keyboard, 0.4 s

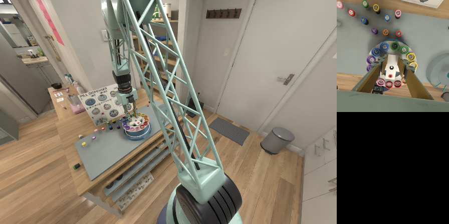R -285 605 670, 0 100 0, 69 0 72, 39. Base. Camera 746, 0 64 77, 100 0 0

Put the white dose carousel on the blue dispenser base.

> f24 x4
